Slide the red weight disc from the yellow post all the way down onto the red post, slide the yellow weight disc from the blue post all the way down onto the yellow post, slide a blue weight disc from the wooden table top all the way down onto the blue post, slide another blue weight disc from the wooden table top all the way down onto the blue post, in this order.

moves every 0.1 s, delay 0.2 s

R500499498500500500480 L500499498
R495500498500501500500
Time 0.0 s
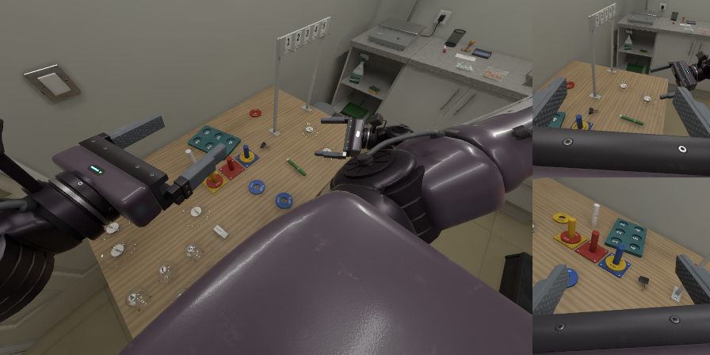C556 R543603364410527534524465591110e601518298 L471544302547518586587503452110e394585217

R486503498499502500500
R474506497497503499500
R462509496496505498500
R455511495494508498500
R452512495493509498500
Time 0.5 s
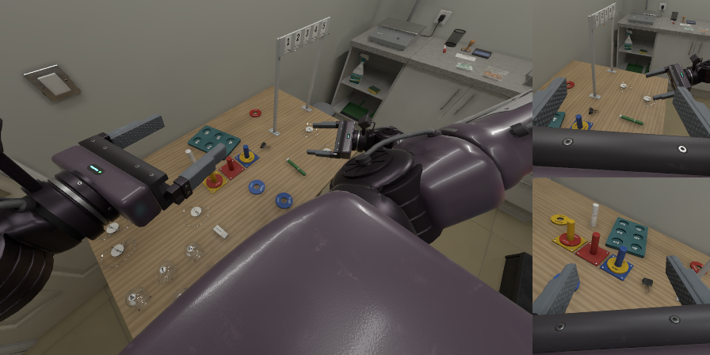C556 R535606363412529537527468591090e600517300 L471544302547518586587503452110e394585217

R452512495494509498500
R452512495493509498500
R453512495492510498500
R452512495492510498500
R452512495493510498500
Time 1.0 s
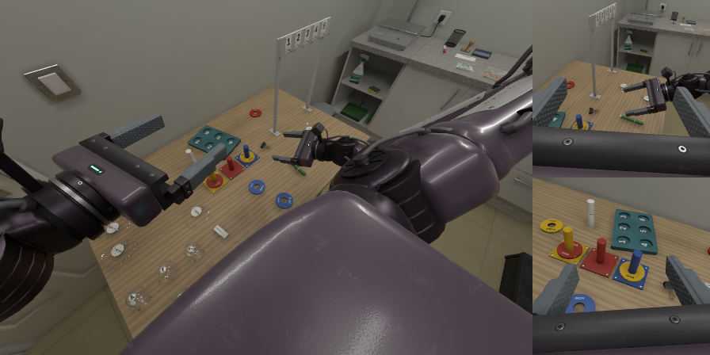C556 R508613362420537547542478588090e599522308 L471544302547518586587503452110e394585217

R452512495493510497500
R452512496492511497500
R452512496492511498500
R453512496492510498500
R453513496493510497500
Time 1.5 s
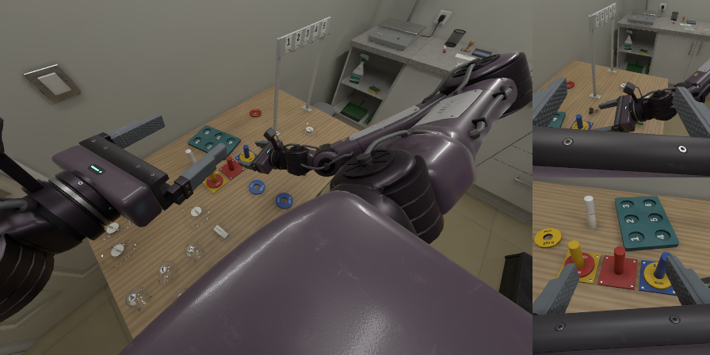C556 R481620360432548555558489581090e593541324 L471544302547518586587503452110e394585217

R452513495493510497500
R453513496493509498500e450533526
R456516498494508499500e449530520
R461521501495507498500
R472522502495506498500
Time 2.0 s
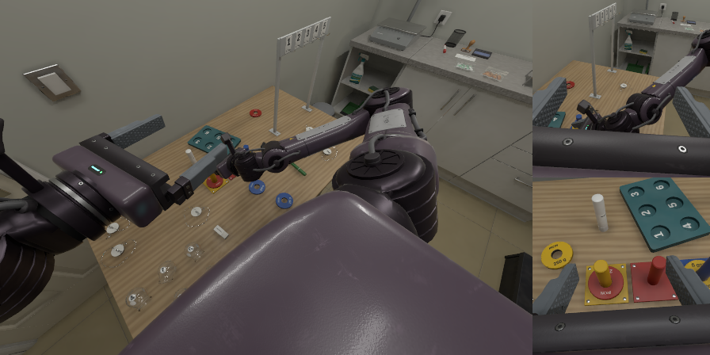C556 R457627358443558559570497571090e571563341 L471544302547518586588503452110e394585217

R484517503497504499500
R494511502498502500500
R499504500
hold
hold
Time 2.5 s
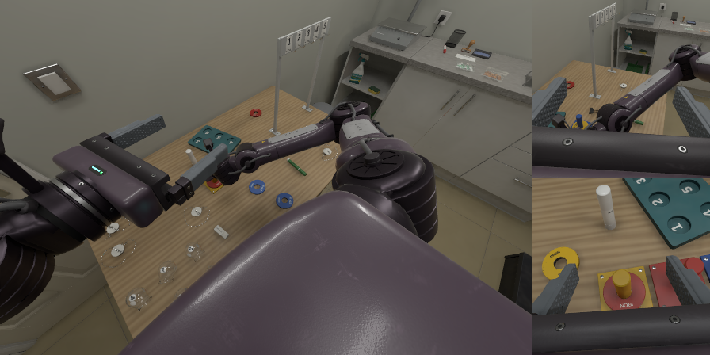C556 R443637360450563560577500564090e555574344 L472544302547518586587503452110e395585217

hold
hold
hold
R501498498
hold
hold
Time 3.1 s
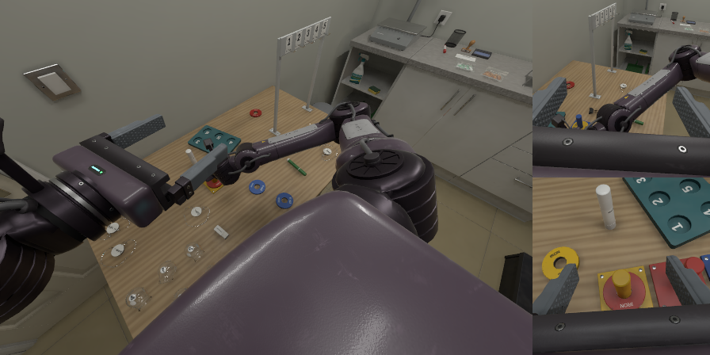C556 R443638360450563559577500564090e555574344 L472544302547518586587503452110e395585217

R500501499
R499507499
R498514500
R497522501
R496529502
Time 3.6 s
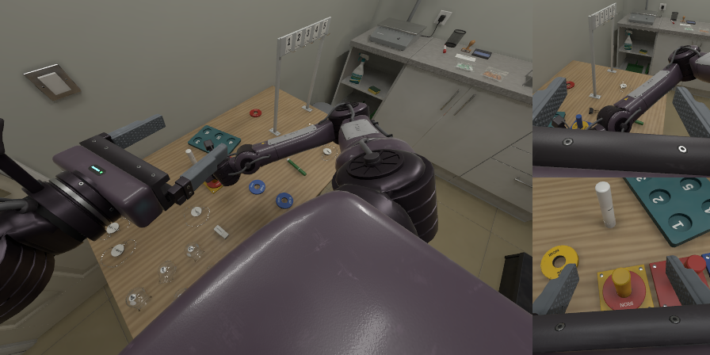C556 R443640360450563559577500564090e554575344 L472544302547518586587503452110e395585217

R496532502
R496532502
R497531501
R498529501
R499524500
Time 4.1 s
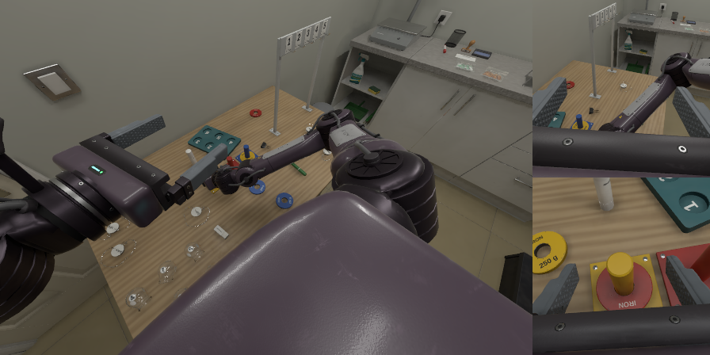C556 R441657362450563560577500564090e548579343 L472544302547518586587503452110e395585217

R500517499500500500460
R500510499500500500460
R500504499501500500460
R500501498
R501499499500500500460
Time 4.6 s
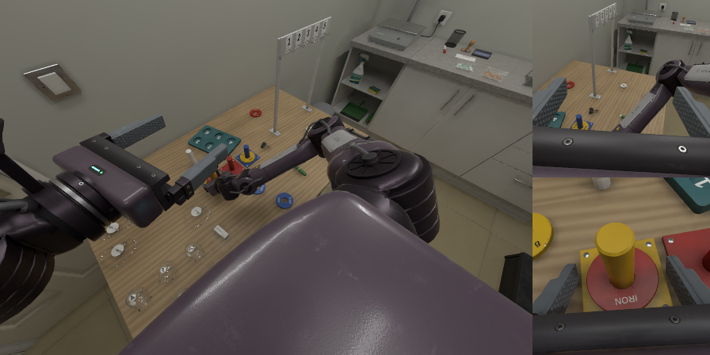C556 R440667363450563560577500564089e543584342 L472544302547518586587503452110e395585217

R500499499500500500490
R500499499500500500490
R500499499500500500490
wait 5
R500494499
R500488499
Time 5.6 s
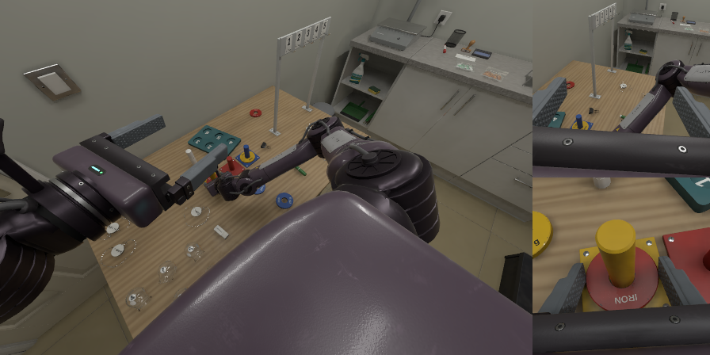C556 R440667362450563560577500564074e543584342 L472544302547518586587503452110e395585217

R500479499
R500471499
R500468499
R500468499
R500469498
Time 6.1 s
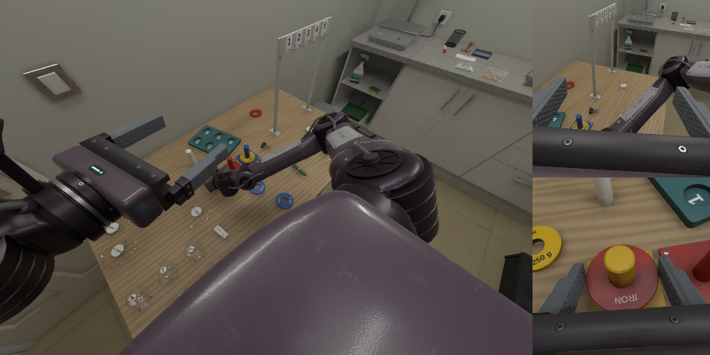C556 R440659362450563560577500564074e546581343 L472544302547518586587503452110e395585217

R501470500
R510475507500501500500
R520482516500503500500
R528493524500504500500
R532502529500504500500
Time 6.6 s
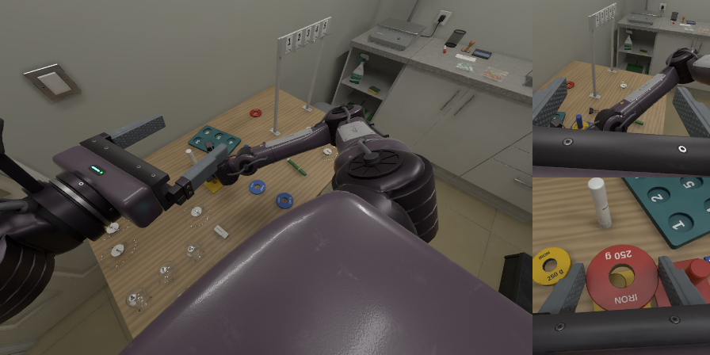C556 R443643365451563560577500563074e553576344 L472544302547518586587503452110e395585217

R529504526501504500500
R522503519501503500500
R514501511
R507500505500501500500
R503499502
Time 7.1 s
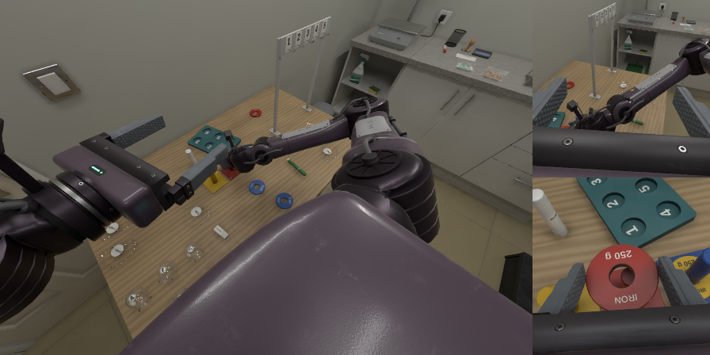C556 R457644378455563563581499558074e563570342 L472544302547518586587503452110e394585217

hold
hold
hold
R499501499
R498505500
R498506500e493502502
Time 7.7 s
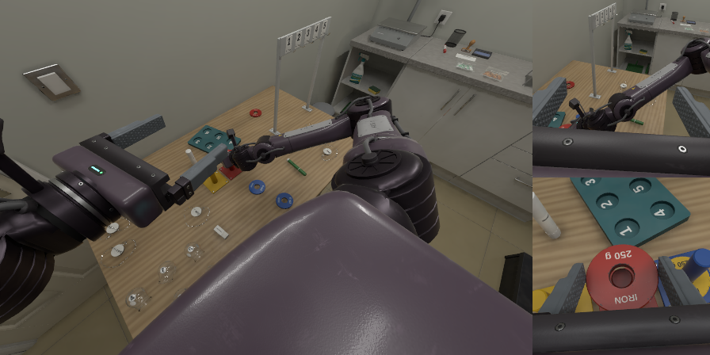C556 R458644380456563564582500557074e564570342 L472544302547518586587503452110e394585217

R500506499
R500505499
R500507498
R500512498
R500517498
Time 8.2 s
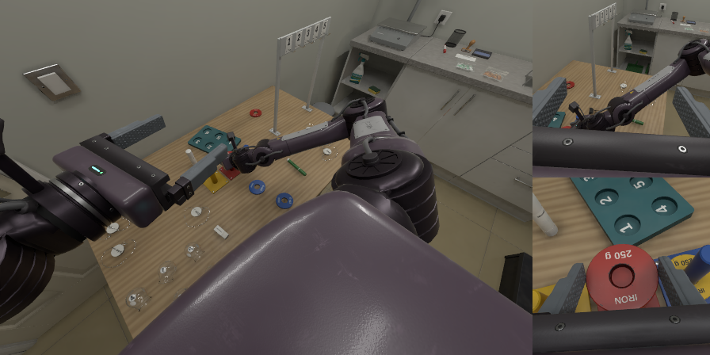C556 R458649380456563564582500557074e563571343 L472544302547518586587503452110e395585217

R500522498
R500524498
R501523498
R500520498
R500514498
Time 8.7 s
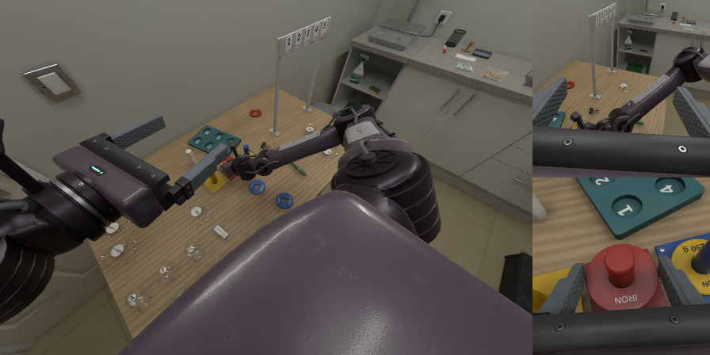C556 R458660380456563564582500558074e559576342 L472544302547518586587503452110e395585217

R501509498500500500516
R500504499
R500501499
hold
hold
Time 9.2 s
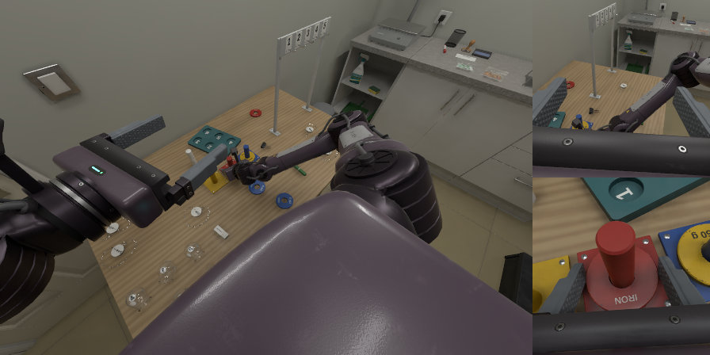C556 R458667380456563563582500558075e556579342 L472544302547518586587503452110e395585217

hold
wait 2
R504495494
R508489488
R514482483501500501500
R521477482
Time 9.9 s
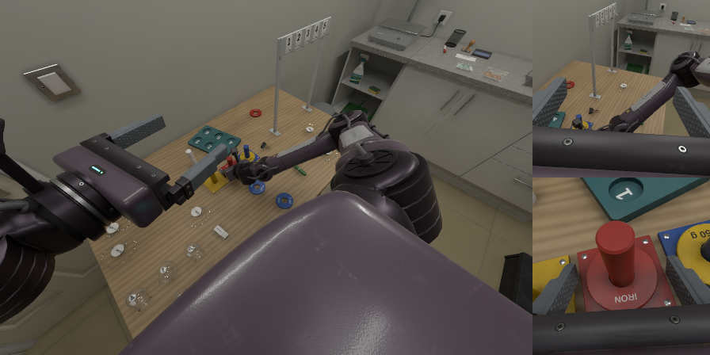C556 R458667380456563563582500557090e557579342 L472544302547518586587503452110e395585217

R529477492
R535480506
R534485521501500501500
R528491530
R515497535
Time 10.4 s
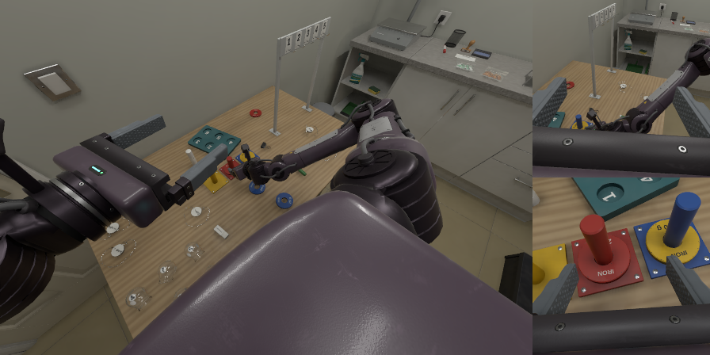C556 R472656376455562564582500557090e570569340 L472544302547518586587503452110e394585217

R503501534
R495503524
R494503514
R496500506
R499498501
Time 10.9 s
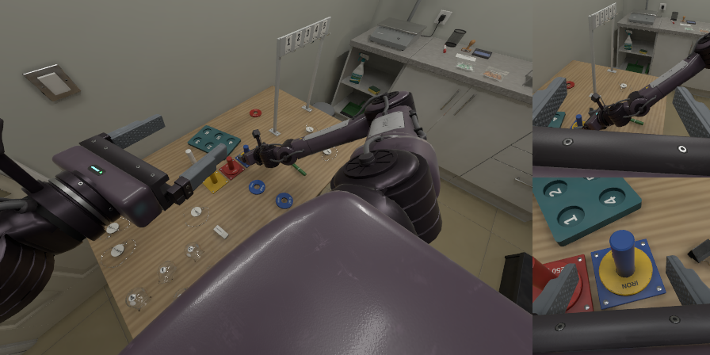C556 R478655392455562564582500558090e573565339 L471544302547518586587503452110e394585217

hold
hold
R498505502
R496511505501500500500
R495517506e486510504
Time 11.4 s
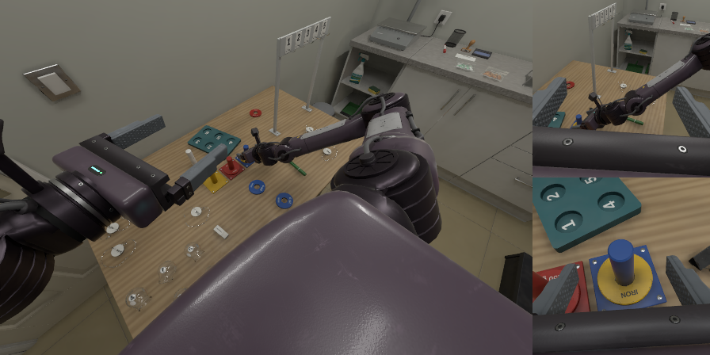C556 R477655395455562564582500557090e572566340 L472544302547518586587503452110e394585217

R496520507e483510505
R497518504e485512503
R499515500500500500460
R500509498500500500460
R501504498500500500460
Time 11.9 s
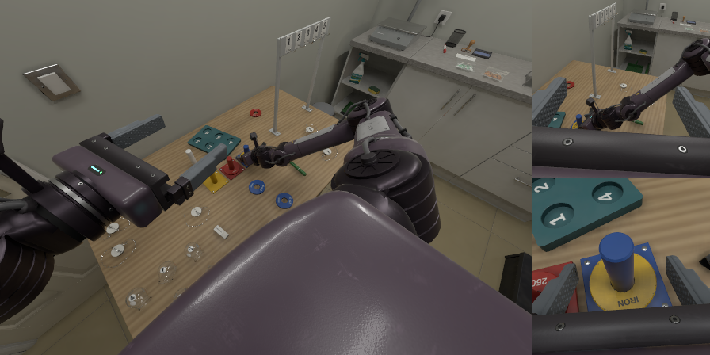C556 R475665398455561565582500557090e565571341 L472544302547518586587503452110e394585217

hold
hold
R500499499500500500460
R500499499500500500490
R500499499500500500490
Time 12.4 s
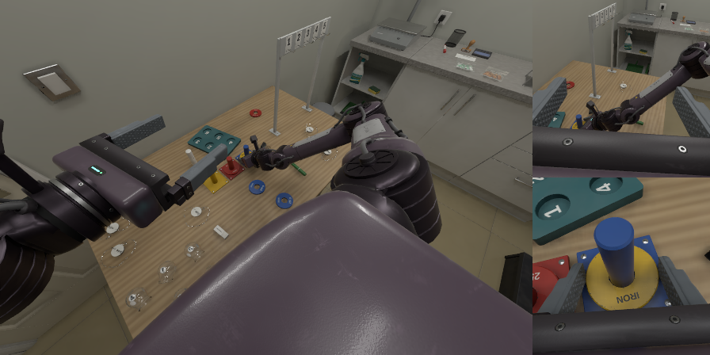C556 R475667398455561565582500557075e564573341 L472544302547518586587503452110e394585217

R500499499500500500490
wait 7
R500494499
R500488499
R500478499
R500471498
R500467498
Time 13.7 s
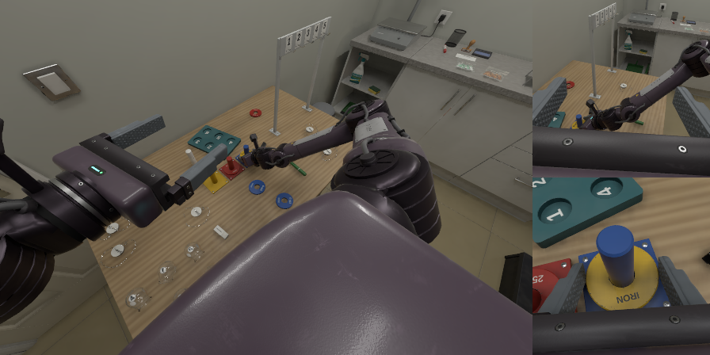C557 R475665398455562564582500558074e565572341 L472544302547518586587503452110e395585217

R500468499
R500469499
R499469497
R493468491
R486470483501499500500
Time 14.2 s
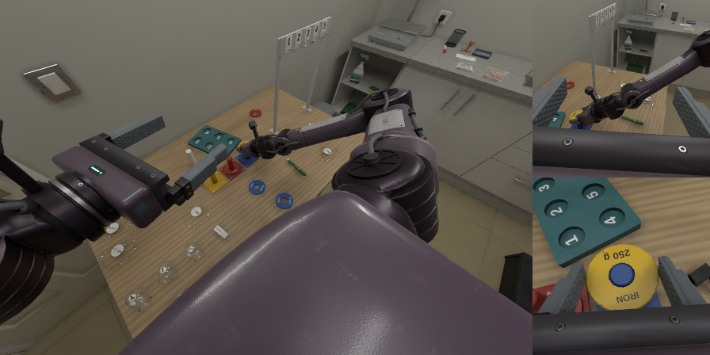C556 R475650398455562564582500557074e572564340 L472544302547518586587503452110e394585217

R475484473501498500500
R467499464500497500500
R463506460500497500500
R463506459500497500500
R464506459500497500500e470518507
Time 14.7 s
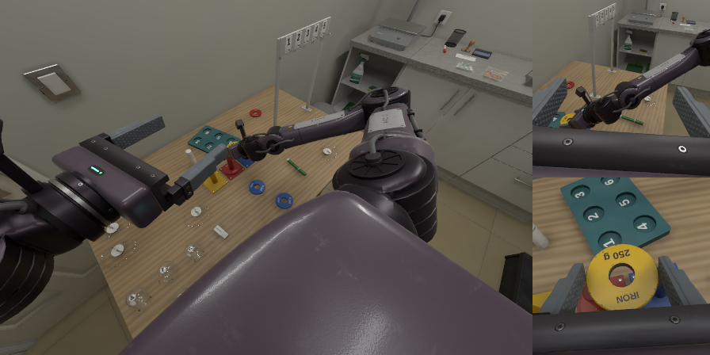C556 R465640387453561563580500560074e570563341 L472544302547518586587503452110e394585217

R465505460500497501500e469517506
R470504466
R477504472500498500500
R485502482
R492500490
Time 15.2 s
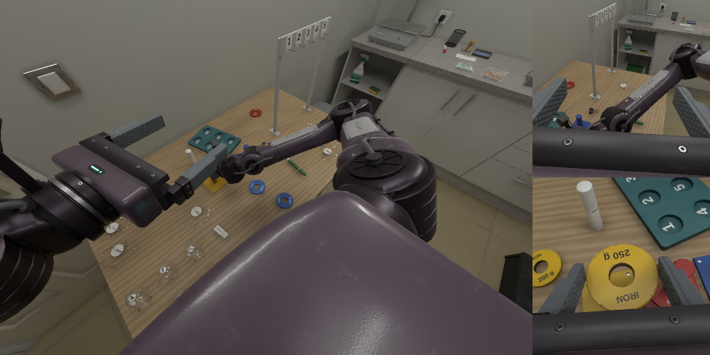C556 R445644365450561561577500564074e556573344 L472544302547518586587503452110e395584217

R497499495
hold
hold
hold
R500502501
R498505502
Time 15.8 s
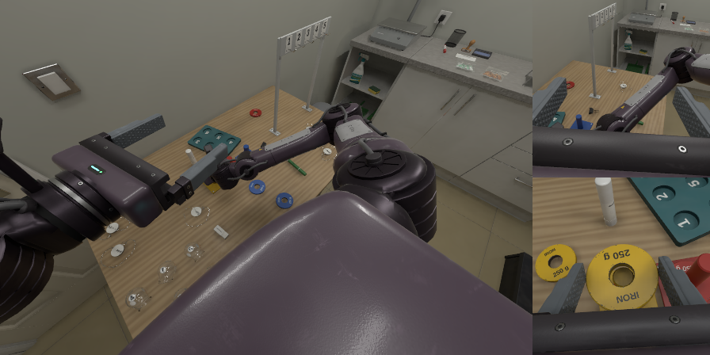C556 R441644361449562560577500564074e551576345 L472544302547518586587503452110e395584218

R498506500
R500505499
R501506499
R501507498
R500511498
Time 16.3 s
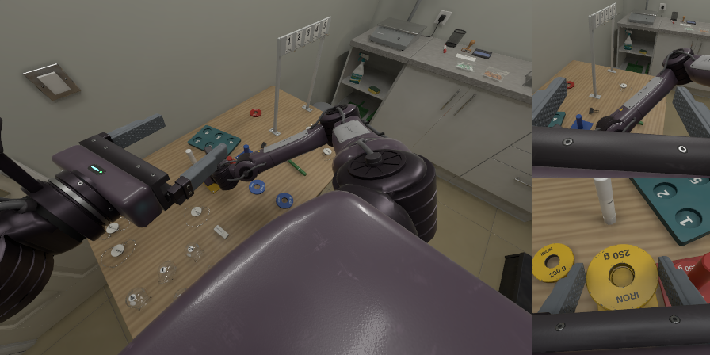C556 R441647362449562560577500564074e550576344 L472544302547518586587503452110e395584217

R500517498501500500500
R501522499
R501525499
R501524499
R500520498
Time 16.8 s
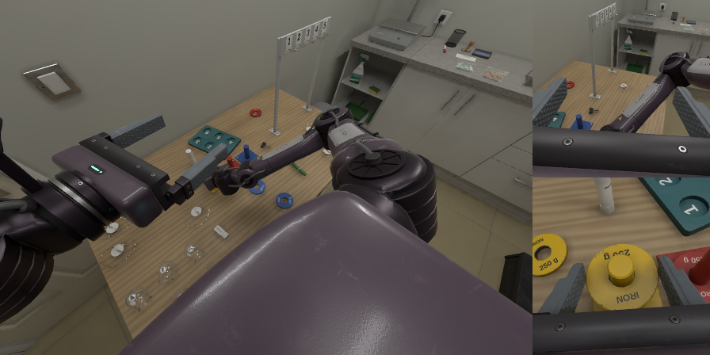C556 R440656362449561561577500564074e547579344 L472544302547518586587503452110e395584217

R500514498
R501509499500500500516
R501505499
hold
R500499498
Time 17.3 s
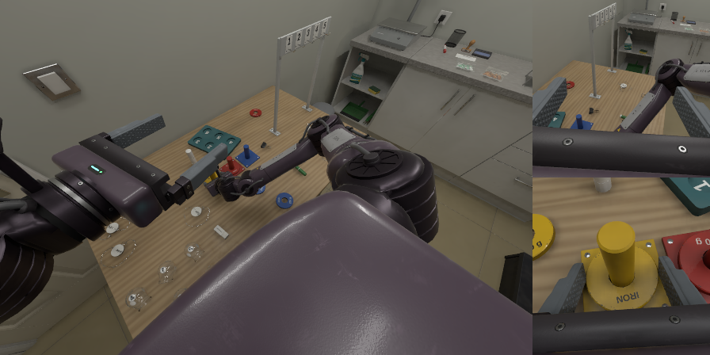C556 R441667362449561561577500564074e543583342 L472544302547518586587503452110e395584218

hold
hold
R501500499
hold
hold
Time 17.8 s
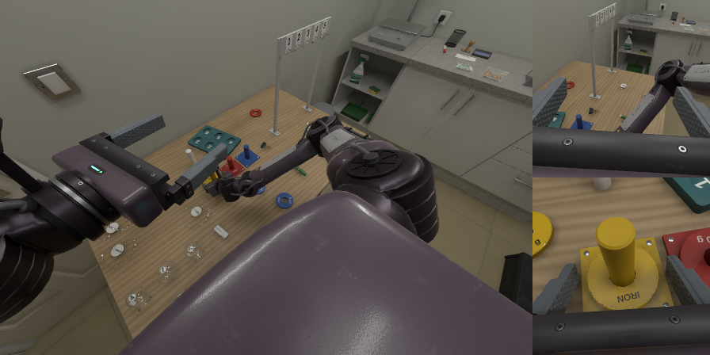C556 R440667362449561561577500564090e542584342 L472544302547518586587503452110e395584218

hold
R504494494
R510487488
R518481482500501500500
R526477479500503500500
R536479481500504500500
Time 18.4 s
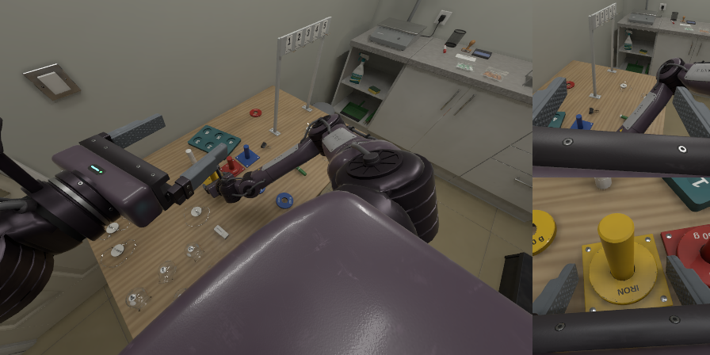C556 R443665360449561561577500564090e545582343 L472544302547518586587503452110e395584217

R543482486499504500500
R547486491499505499500
R549490494500505499500
R549492496500505500500
R549492496500505500500
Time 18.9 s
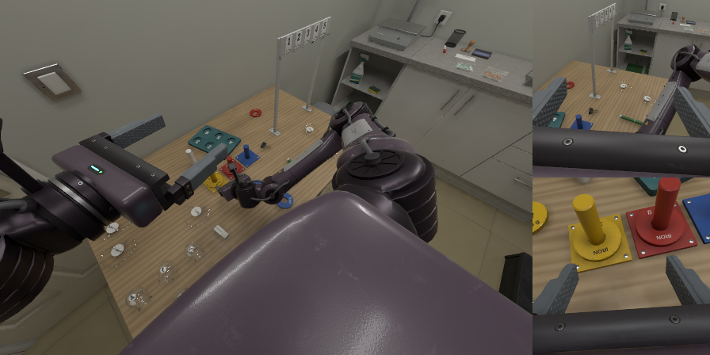C556 R463654351454563563581500559090e559574343 L472544302547518586587503452110e394584218

R546498498500505499500
R540506502500504499500
R524512504500503500500
R508513505500502500500
R501508502
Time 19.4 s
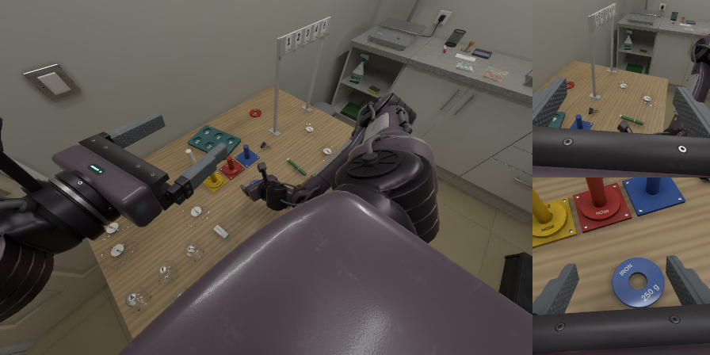C556 R486652350460564566585500552090e573566339 L472544302547518586587503452110e394585218

hold
R500499498
hold
hold
hold
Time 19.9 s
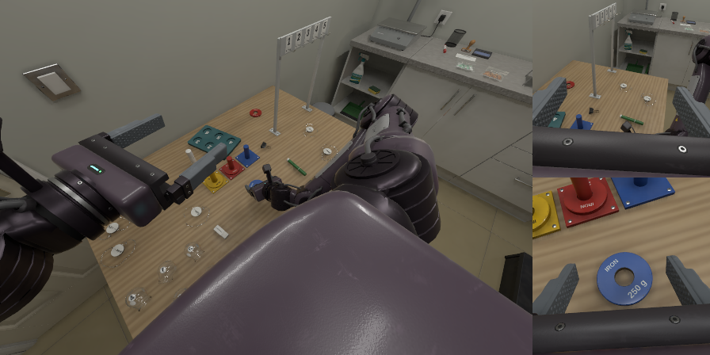C556 R490657352461564566587500550090e573567339 L471544302547518586587503452110e394585217

R498505502e494500503
R497511505
R496516506
R496520506
R498519504
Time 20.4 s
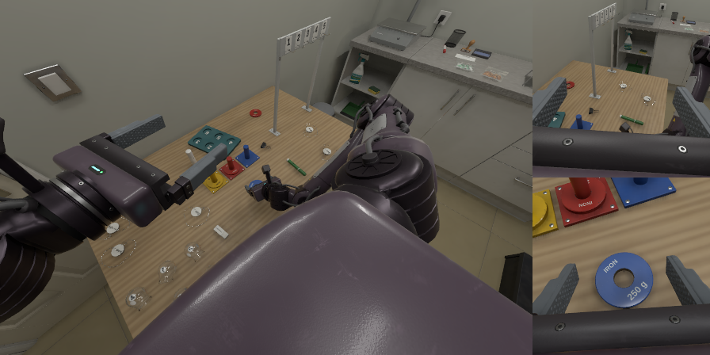C556 R490660354461564567587500550090e571568340 L471544302547518586587503452110e394585217

R500515500500500500460
R500509498500500500460
R500504498500500499460
hold
R501499499500500500460
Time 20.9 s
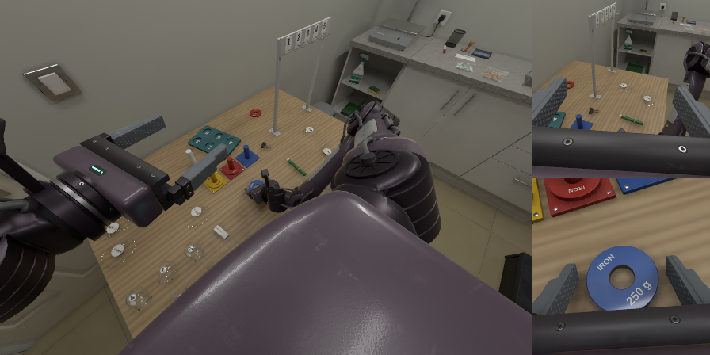C556 R488669356461564567587500550090e566573340 L472544302547518586587503452110e394585217

R501499499500500500490
R500499499500500500490
R500499499500500500490
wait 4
R500490499
R499480501
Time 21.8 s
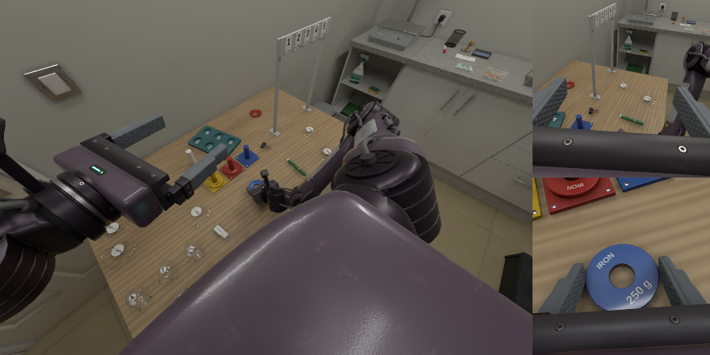C556 R489669356462564566587500550075e566573340 L472544302547518586587503452110e394585217

R497468507
R495461515
R491463526
R488469536
R488473541
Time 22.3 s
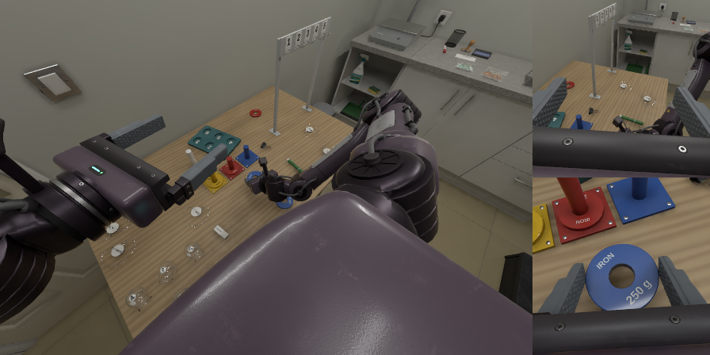C556 R487655361462565566587500550075e573565339 L472544302547518586587503452110e394585217

R488476543
R487483544
R487490544
R488497537
R491501528e484504508
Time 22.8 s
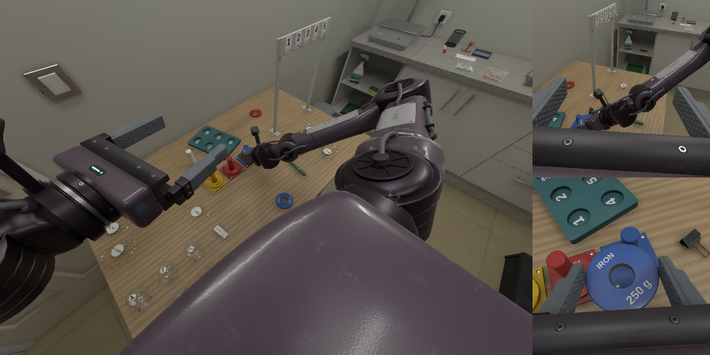C556 R480644385462564566587500550075e576558339 L472544302547518586587503452110e394585217

R494502516e488503506
R497499508e493500504
R499498502e496501502
Re498501501
hold
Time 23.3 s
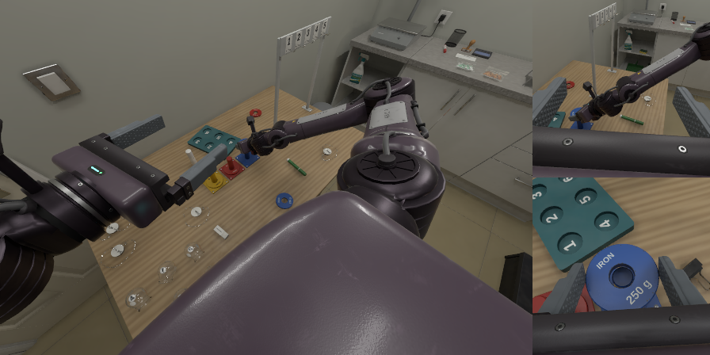C557 R476644397462564566587500550075e570559342 L472544302547518586587503452110e394585217

hold
R499502500
R498505502
R498506500
R500505499
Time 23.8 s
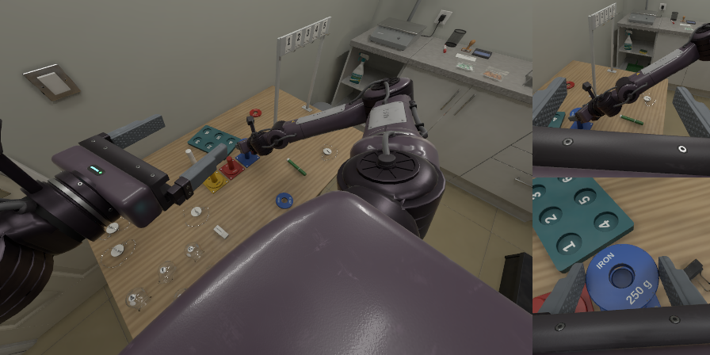C556 R476645398462564566587500550075e570559342 L472544302547518586587503452110e394585217

R501505498
R501506498
R500511498
R500517499
R500522499
